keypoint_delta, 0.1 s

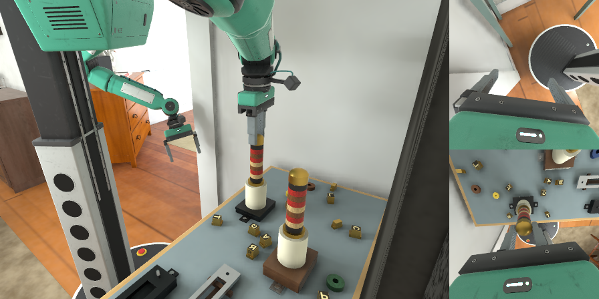R 73 250 638, 0 100 -1, -51 -1 -86, 34. L -181 476 1035, 26 92 -31, -92 14 -37, 110. Base. Camera 1254, -1 40 91, 100 3 0

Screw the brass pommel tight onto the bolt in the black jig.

R500501500510499476490500524 L500500500 B500500500
